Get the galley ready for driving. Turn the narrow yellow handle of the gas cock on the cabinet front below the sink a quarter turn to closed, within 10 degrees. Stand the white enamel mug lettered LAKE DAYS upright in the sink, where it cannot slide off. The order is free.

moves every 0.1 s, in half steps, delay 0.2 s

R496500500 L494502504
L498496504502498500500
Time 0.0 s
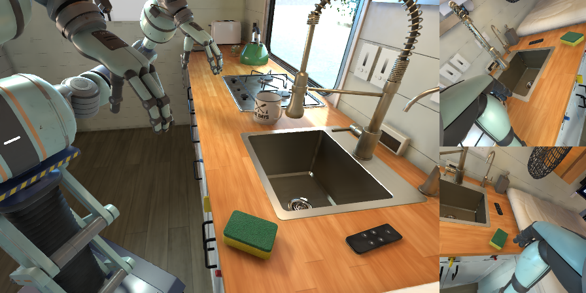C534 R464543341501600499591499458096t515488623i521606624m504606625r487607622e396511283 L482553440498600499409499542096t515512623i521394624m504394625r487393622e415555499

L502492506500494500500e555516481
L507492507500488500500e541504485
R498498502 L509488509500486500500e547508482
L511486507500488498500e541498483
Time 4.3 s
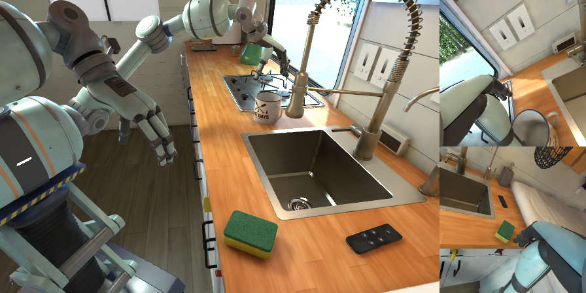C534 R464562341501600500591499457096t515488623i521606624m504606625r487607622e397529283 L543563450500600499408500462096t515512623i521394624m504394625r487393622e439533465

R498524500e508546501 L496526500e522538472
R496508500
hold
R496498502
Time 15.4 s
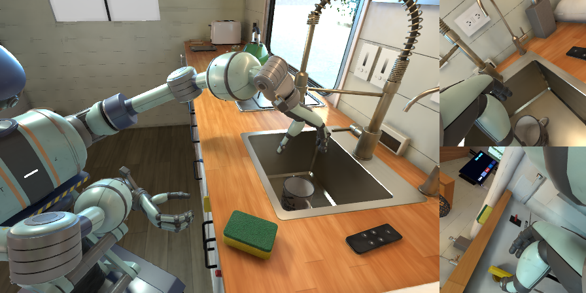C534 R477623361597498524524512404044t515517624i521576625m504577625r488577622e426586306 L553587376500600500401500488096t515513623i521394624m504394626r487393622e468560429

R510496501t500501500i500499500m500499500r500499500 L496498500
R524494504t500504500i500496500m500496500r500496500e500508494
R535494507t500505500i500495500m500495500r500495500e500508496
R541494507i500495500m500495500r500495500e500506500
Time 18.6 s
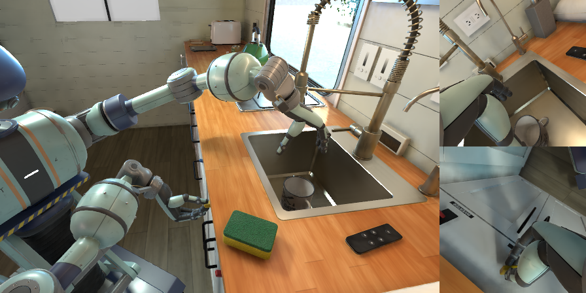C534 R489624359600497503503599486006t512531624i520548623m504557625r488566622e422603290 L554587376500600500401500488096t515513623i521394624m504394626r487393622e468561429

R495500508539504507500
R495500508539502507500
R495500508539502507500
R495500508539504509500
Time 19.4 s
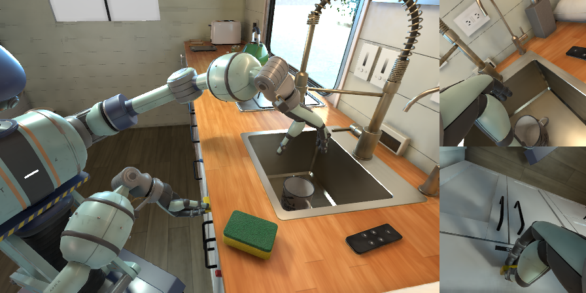C534 R489626359600508498493593536006t512531624i521548623m504557625r488566621e418614282 L554588376500600500401500488096t515513623i521394624m504394626r487393622e468561429

hold
R495496508506500502500
hold
hold
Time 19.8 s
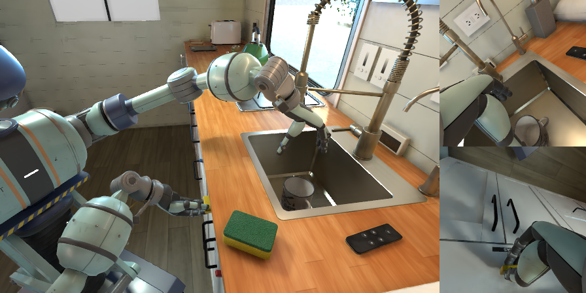C534 R489626360599510499491589545006t513532624i522548623m503557625r488566621e416616280 L554588376500600500401500488096t515513623i521394624m504394626r487393622e468561429

R493496507t511528489i498490495m501490496r500496499
R489496507t504510498i499497499m500497499r500499500
R482496505t500499500i500501500m500500499r500501500
R476496504m500501500
R460494503t500500499i500501499r500501500
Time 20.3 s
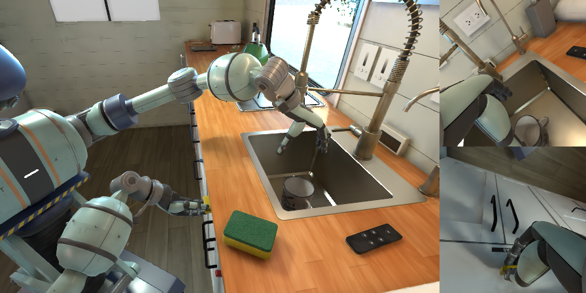C534 R488626360599511499490589545008t512530625i522549624m503558626r488566622e416616280 L554588376500600500401500488096t515513623i521394624m504394626r487393622e468561429

R446492500t500500499m500500499
R436488503t501498500i500507501m500503499r500503500
R433484512t502496500i500513502m500506499r500507500
R443482515t502494500i500516502m501509500r500510500
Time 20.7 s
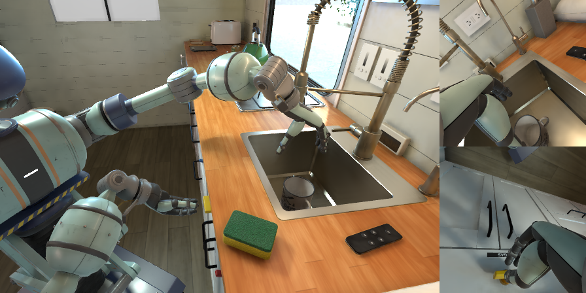C534 R478625360599511500491588546011t512529624i522551623m503559625r488568622e415618278 L553588376500600500401500488096t515513623i521394624m504394626r487393622e468561429

R461484515t502492500i499515501m501510500r500511500
R479490510t501491500i499513501m501511500r499511500
Rt501491500i499511500m500510500r499510500
Rt500495500i500508500r500505500
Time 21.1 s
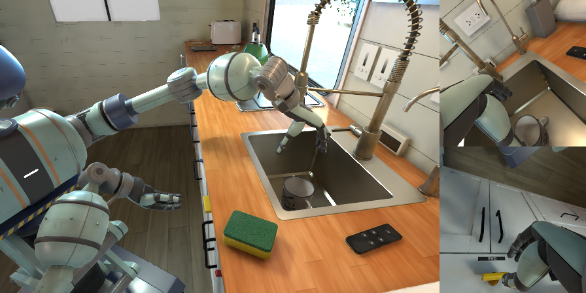C534 R469622362599511500491588546031t515522624i522568625m504569625r488579622e415617280 L553588376500600500401500488096t515513623i521394624m504394626r487393622e468561429

Ri500504500r500501500
Rr500498500
hold
Rr500497500
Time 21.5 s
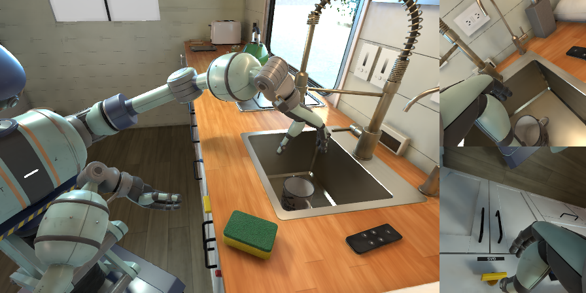C534 R469622362599511500491588546047t515516624i521577625m504578625r488586622e416617280 L554588376500600500401500488096t515513623i521394624m504394626r487393622e468561429

Rr500497500
Rr500497500
Rr500497500
Rr500497500
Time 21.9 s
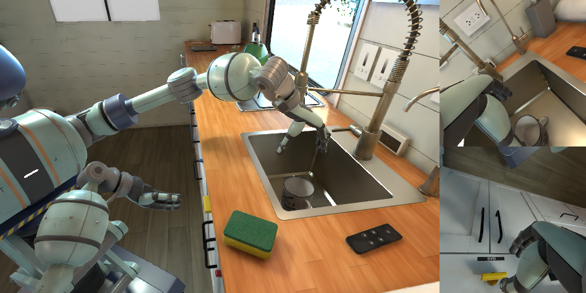C534 R469622362599511500491588546047t515516624i521578625m504578625r487582622e416617280 L554588376500600500401500488096t515513623i521394624m504394626r487393622e468561429

Rr500497500
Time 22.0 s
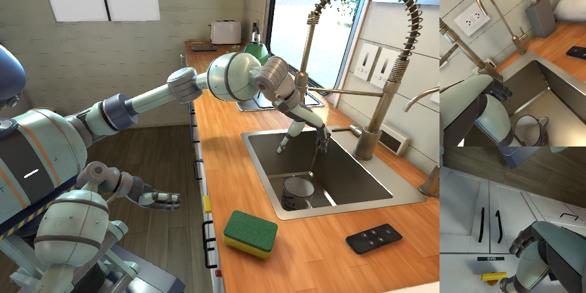C534 R469622362599511500491588546047t515516624i521578625m504578625r487581622e416617280 L554588376500600500401500488096t515513623i521394624m504394626r487393622e468561429

done
